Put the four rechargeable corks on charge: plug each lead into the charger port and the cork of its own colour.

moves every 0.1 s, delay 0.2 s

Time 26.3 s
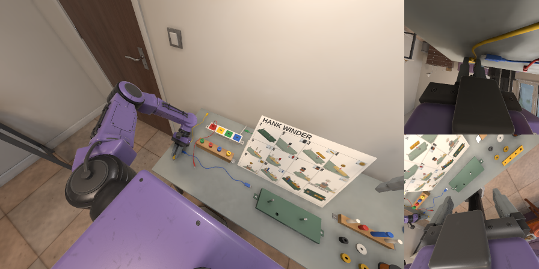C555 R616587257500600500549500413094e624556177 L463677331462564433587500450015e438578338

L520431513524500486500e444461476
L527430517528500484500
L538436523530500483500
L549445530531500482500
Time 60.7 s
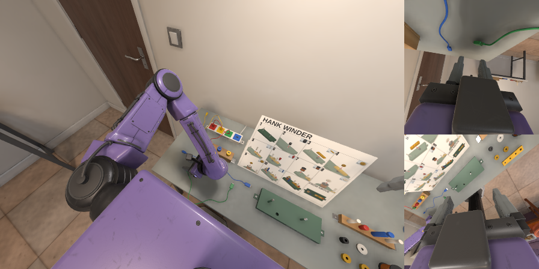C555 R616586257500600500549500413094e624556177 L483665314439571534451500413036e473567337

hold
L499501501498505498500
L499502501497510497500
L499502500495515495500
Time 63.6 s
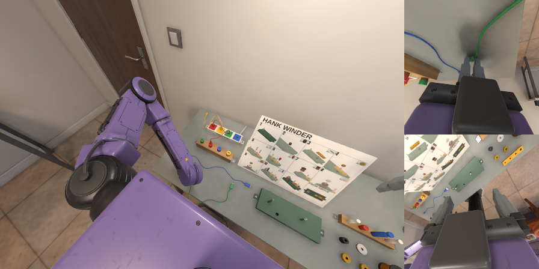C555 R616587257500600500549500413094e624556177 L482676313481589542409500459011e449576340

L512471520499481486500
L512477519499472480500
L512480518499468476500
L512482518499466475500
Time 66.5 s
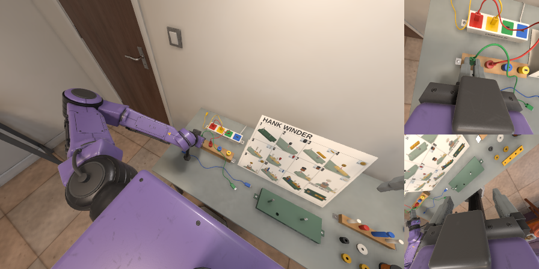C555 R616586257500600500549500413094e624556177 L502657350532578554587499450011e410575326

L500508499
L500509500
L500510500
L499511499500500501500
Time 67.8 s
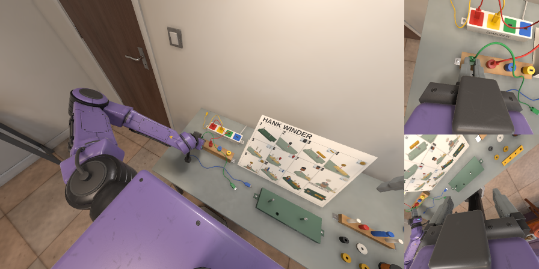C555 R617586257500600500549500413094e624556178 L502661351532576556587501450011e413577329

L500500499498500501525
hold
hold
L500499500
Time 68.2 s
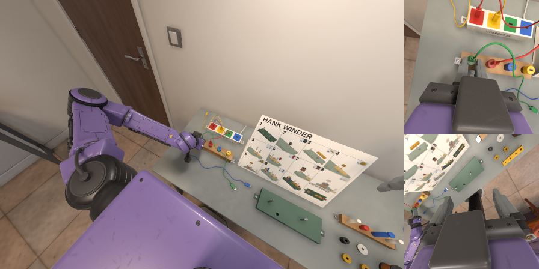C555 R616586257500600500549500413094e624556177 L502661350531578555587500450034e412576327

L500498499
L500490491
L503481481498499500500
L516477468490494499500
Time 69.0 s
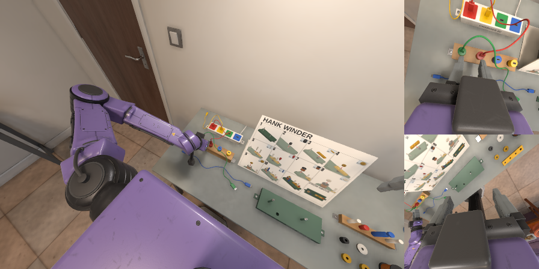C555 R617586257500600500549500413094e624556178 L507655340529583547590494457036e415574329

L561493455461480498500e562492518
L562492454461480498500e559497513
L563490455461480497500e553501509
L564490454461479497500e549510506
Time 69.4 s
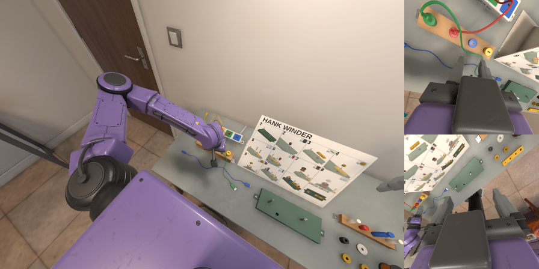C555 R616586257500600500549500413094e624556177 L525652326522596517596481482036e434570338

L563490454461479497500e545515504
L556489450461479498500e537520501
L543490447461479497500e524524499
L513497449462479497500e492530499
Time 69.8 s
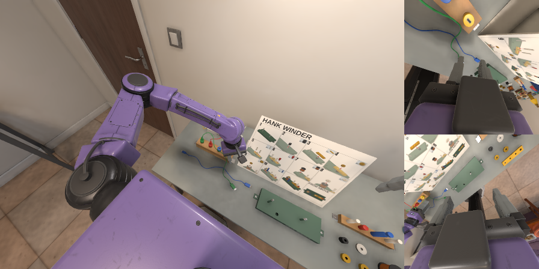C555 R616587257500600500549500413094e624556177 L544650312525595482597477513036e451572340

L484509455462479497500e463536497
L469528466462479497500e449548492
L469541476463480498500e452553487
L479547486472485498500e468548486
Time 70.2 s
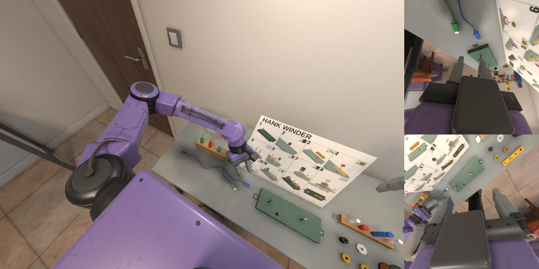C555 R616587257500600500549500413094e623556177 L548649297534581452590487541036e453579340

L488543492483491499500e484536488
L495530496
hold
hold
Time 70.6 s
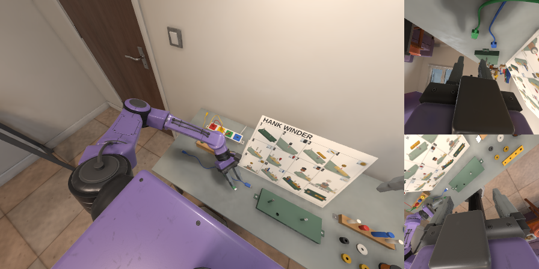C555 R617586257500600500549500413094e624556177 L542662291545563436582500557036e441594336

L499501500500500500500
hold
L500500500
L501506500
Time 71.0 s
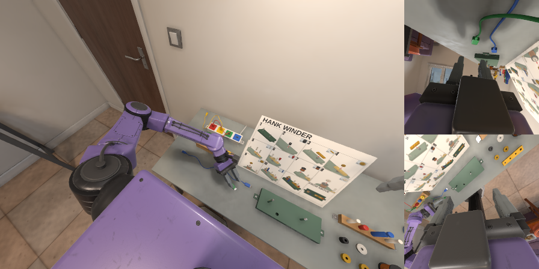C555 R616587257500600500549500413094e624556177 L542665291545562436582500557036e441597335

L501516500501500501500
L500525500502500501500
L500529500
L500526500501500501500
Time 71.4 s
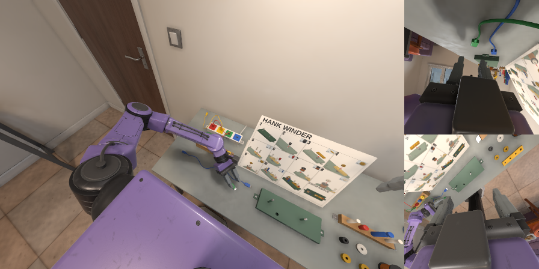C555 R616587257500600500549500413094e624556177 L542668291545563436582500557036e441597335

L500521500e505512496
L500515500e503510497
Le501506498
hold
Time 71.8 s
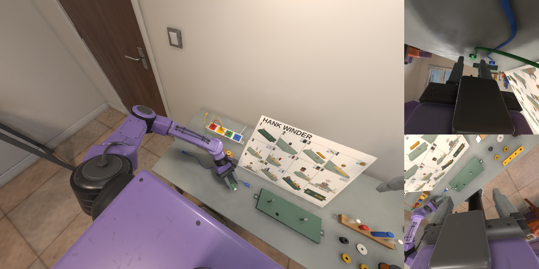C555 R616587257500600500549500413094e624556177 L542675291544564437582500557036e444601334

hold
L500501500500500500464
hold
hold
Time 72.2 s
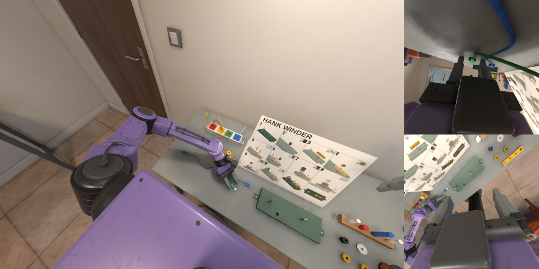C555 R616586257500600500549500413094e624556177 L542677291544564437582500557036e444602334

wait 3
L499487501
L499471504502501501500e495483506
L500450511510506501500e496464512
L499438519520511501500e500451514
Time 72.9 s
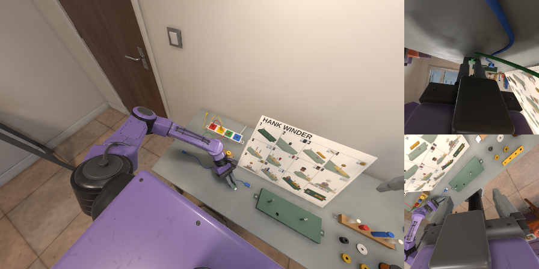C555 R616586257500600500549500413094e624556177 L542676291544564437582500557015e444602334

L499434531529517501500e506441514
L499438543535519502500e508440511
L500448558538520502500e508445508
L500459570539520502500e511454504
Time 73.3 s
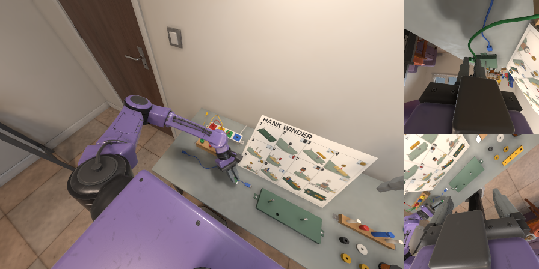C555 R616586257500600500549500413094e624556177 L542660296538574444587492549015e443589338

L501470580539520502500e509465502
L502478586538520502500e509473500
L502483588538520502500e508479500
L503485589539521502500e507486500
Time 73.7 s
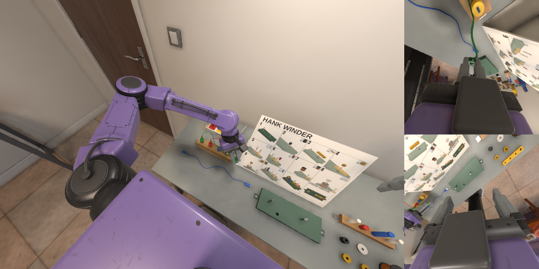C555 R616586257500600500549500413094e624556178 L541646312529590467594480527015e445573340

L503485590539521502500e505489500
L502490588539520502500e504495500
L501508576539520502500e503504500
L500531561540520502500e502515501
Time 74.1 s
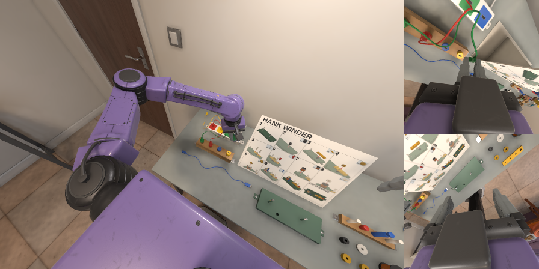C555 R616586257500600500549500413094e624556177 L542640343523597505597477493015e448568340

Re500500500 L500553541540520503500e507528501
L500564525538520502500e510535501
L501561511528516501500e511534500
L501551503517510500500e509529499
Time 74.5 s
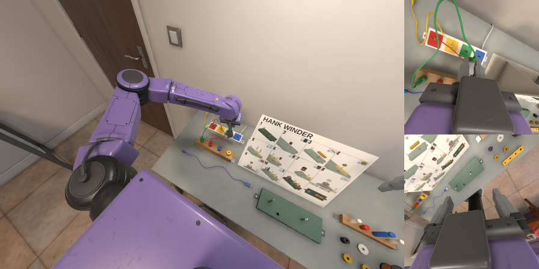C555 R616585257500600500549500413094e624556177 L542645364525589539593489465015e449570340

L501532500508505500500e506521498
Le503510499
hold
hold
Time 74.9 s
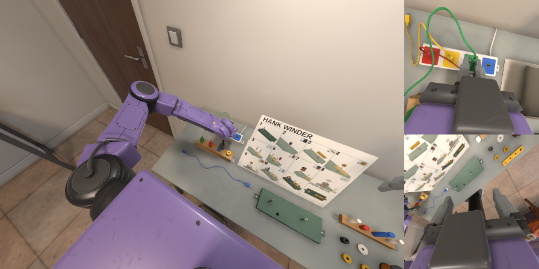C555 R616586257500600500549500413094e624556177 L543663367531577555587500452015e452580340

hold
hold
L500503500499500500500
L501505500
L501507500499501500500
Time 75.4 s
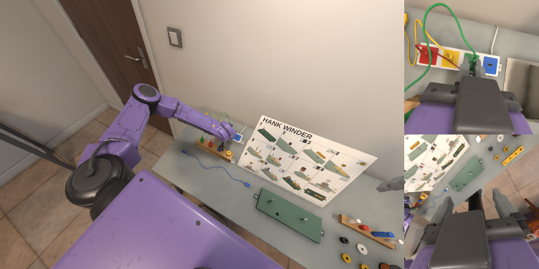C555 R616586257500600500549500413094e624556177 L543665367531577556587501451015e452581340

L501507500
L500509500
L499511499
L499514500
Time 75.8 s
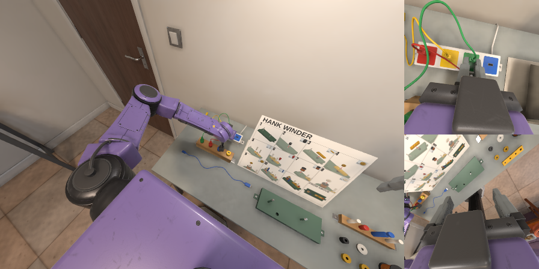C555 R616586257500600500549500413094e624556177 L543666367531577555587500450015e453582340

L499516500
L500516500
hold
hold
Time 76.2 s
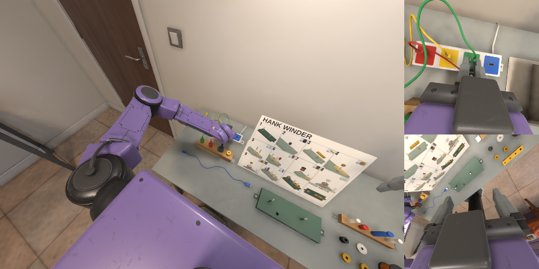C555 R617586257500600500549500413094e624556178 L543668368532576556587500450015e454583340

hold
L500506500
L500501500
hold
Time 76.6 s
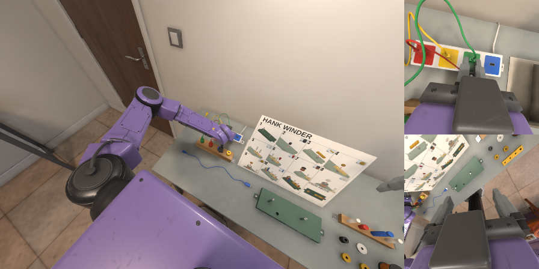C555 R617586257500600500549500413094e624556178 L544669368532576557587500450015e454584340

L500500500498500501521
hold
hold
hold
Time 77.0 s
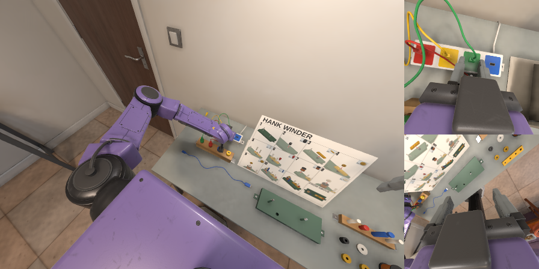C555 R616586257500600500549500413094e624556177 L543669367532577555587500450036e454583339

L499498498
L496489493
L492476487500501501500
L488460482498506508500e482474502
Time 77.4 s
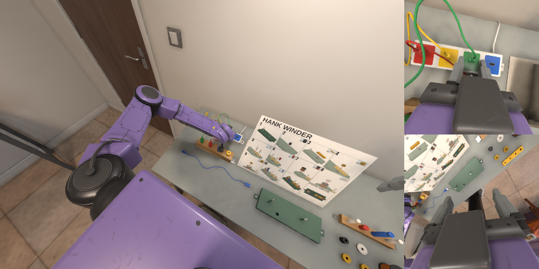C555 R616586257500600500549500413094e624556177 L543669367532577555587500450036e454583340

Re501502500 L486447481495513517500e485463501
L485439482493519525500e489455500
L485435482491523530500e495453498
L478440477491525532500
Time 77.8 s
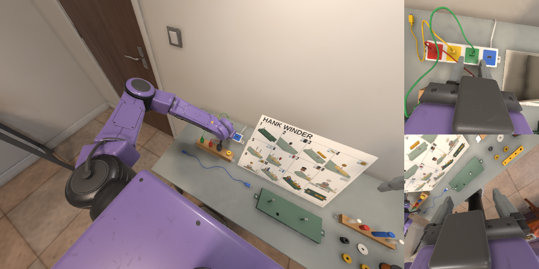C555 R616586257500600500549500413094e624556177 L540659363529580552584504446036e449576340

L469447471490526533500
L458461463490526533500
L449475458490526533500e490474494
L442491455491526534500e492482495
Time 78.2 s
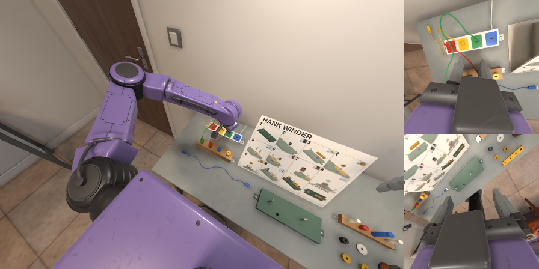C555 R616587257500600500549500413094e624557177 L532639355511592538560525424036e447563339

L438501456491526534500e493488496
L435511462491526534500e495492497
L434517469490525534500e496497499
L433525480490525534500e498505501
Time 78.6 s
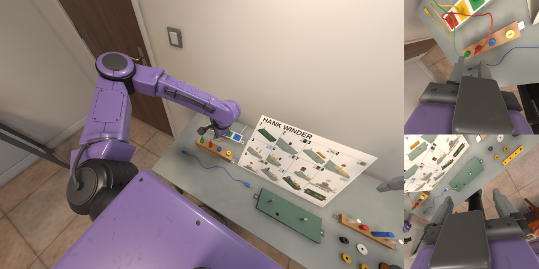C555 R616586257500600500549500413094e624557178 L515635341487595529526532409036e444556337

L434531491491525534500e499511503
L436536501491525534500e503517504
L439540507491525534500e505522506
L446545512491525533500
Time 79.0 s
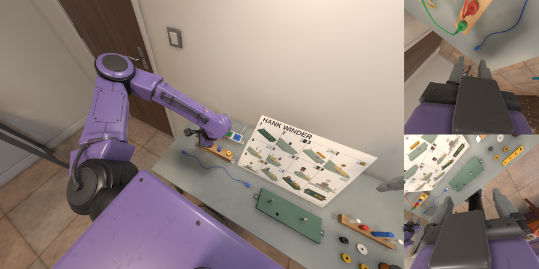C555 R616586257500600500549500413094e624557178 L495642335462588527489525404036e442556337

L455549514491525532500
L469548511493519524500
L482541507496512515500e517529504
L492528503
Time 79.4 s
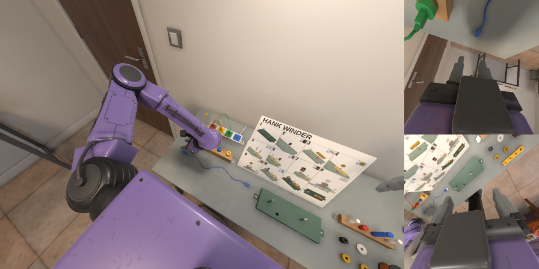C555 R616587257500600500549500413094e624557177 L478657339441574532458506409036e445564339

hold
hold
hold
hold
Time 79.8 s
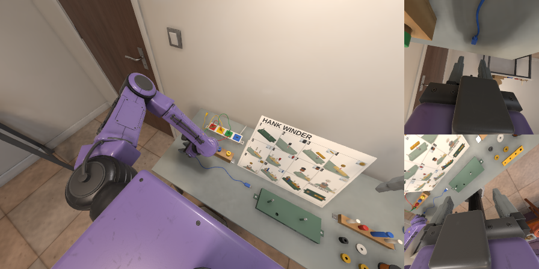C555 R616587257500600500549500413094e624557177 L475666340436569535451500413036e450572340

hold
L501510500499500499500
L501521501499500498500
L501528501
L500528501499500498500
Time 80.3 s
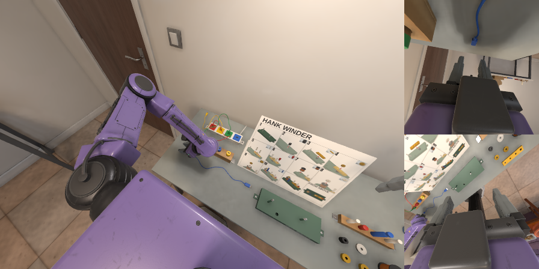C555 R616587257500600500549500413094e624557177 L475666340437569535451500413036e450573340

L500523500e503518499
L500518500
hold
hold
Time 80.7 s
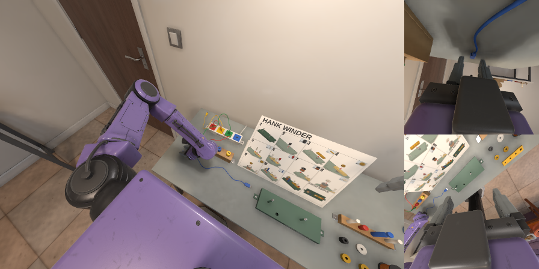C555 R616587257500600500549500413094e624557177 L475675340438571534451500413036e452578340

hold
L500501500500500500464
hold
hold
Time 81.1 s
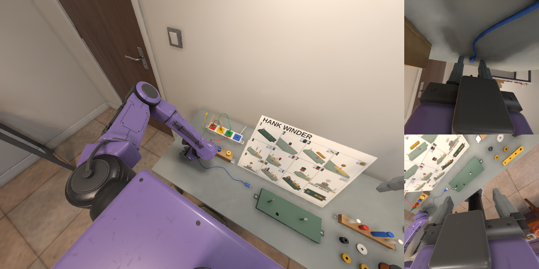C555 R616586257500600500549500413094e624557178 L475677340438571534451500413036e452580340

hold
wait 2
L501486499
L502472499500498498500
Re500500501 L506460499503493491500e477472500
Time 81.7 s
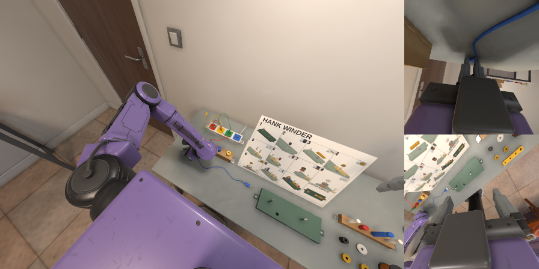C555 R616587257500600500549500413094e624557178 L475677340438571535451500413011e452580340

L509457498505486482500
L512459498507481474500
L515461498508477469500
L519464498509476467500
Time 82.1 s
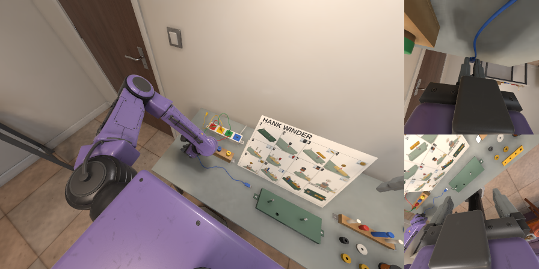C555 R616586257500600500549500413094e624557178 L477667340442575533456505410011e446573340

L524467497509475467500e453492485
Re499497499 L530471497509475467500e463496486
L535476496509475467500e471501489
L540481497509476466500e482500492
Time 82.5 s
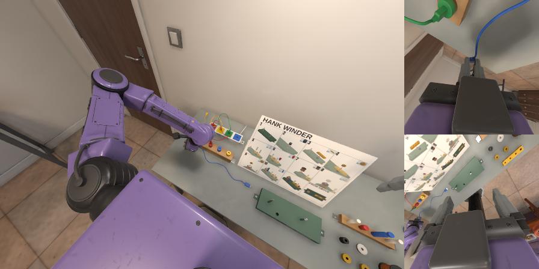C555 R617586257500600500549500413094e624557177 L482655339463588528485524404011e430566336

L543487497509476466500e490501496
L546492497509476466500e498505499
L547496497509476466500
L547499497509476466500
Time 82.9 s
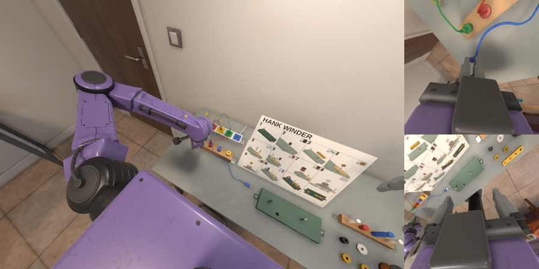C555 R617586257500600500549500413094e624556177 L494649338488594531522533408011e423566333

L547500497510476466500
L546502497509476466500
L545505497510476466500e526520511
L541511498509476465500
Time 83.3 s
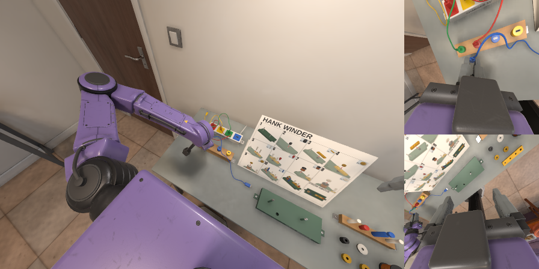C555 R616586257500600500549500413094e624556177 L508647337512590541556527422011e425568334

L535518499509477467500
L525526499507483474500
L516529499505490484500
L508523499
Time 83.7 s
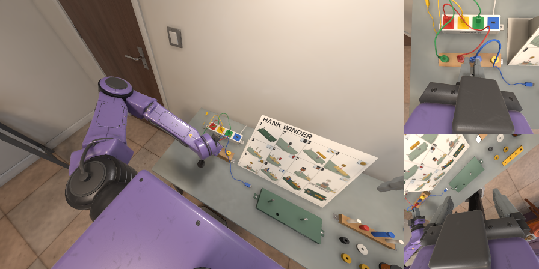C555 R616586257500600500549500413094e624556177 L521650337530578555581509443011e434575338

L503514499
hold
hold
hold
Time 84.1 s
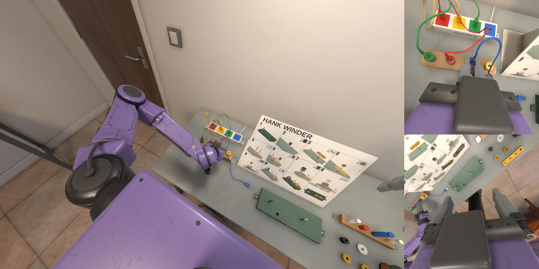C555 R616586257500600500549500413094e624556177 L526657337536570561587500450011e439582338

hold
L500503500499499500500
L500505500499499501500
L500507500
L500508499
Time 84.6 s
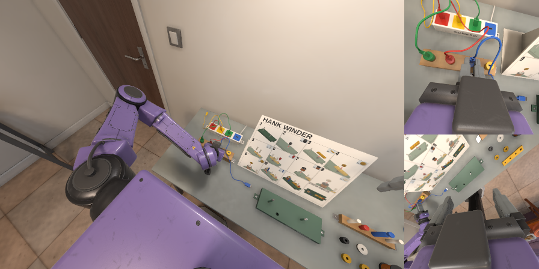C555 R616586257500600500549500413094e624556177 L526658337535571561587500450011e440582338

L500509499
L500511499
L499512499
L499515500
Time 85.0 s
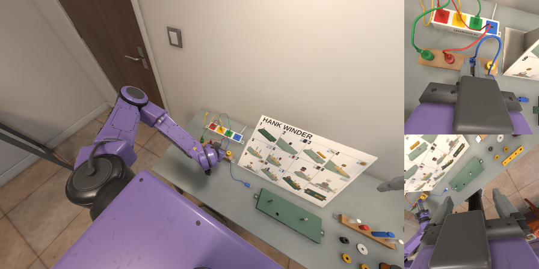C555 R616586257500600500549500413094e624556177 L526660337535571562587500451011e441583339

hold
L499514500
hold
hold
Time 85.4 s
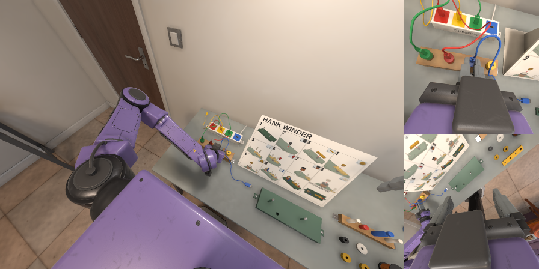C555 R617586257500600500549500413094e624556178 L526661337535569563587500451011e442584339

L499505500
L499501500
hold
L499500500498500501525
hold
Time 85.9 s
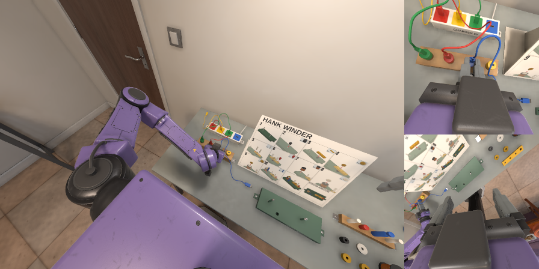C555 R616586257500600500549500413094e624556178 L526661337535570562587500451011e441584339

hold
hold
L500498498
L496491491
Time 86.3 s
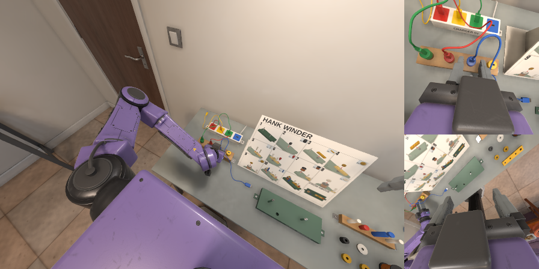C555 R616586257500600500549500413094e624556177 L526661337535571561587500451036e441583339

L493481480
L494472463
L501468450499500500500e517506501
L516475447495497499500
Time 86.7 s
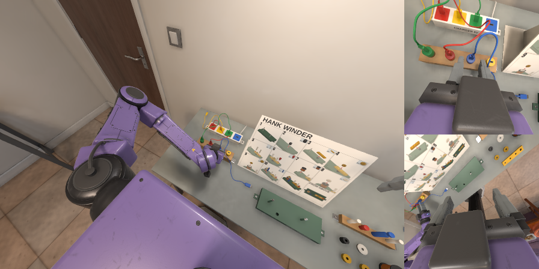C555 R616586257500600500549500413094e624556177 L524658333535571561587500451036e440583338

L528486453490493497500
L531497464482487495500
L527503473475483492500
L522505479469479491500
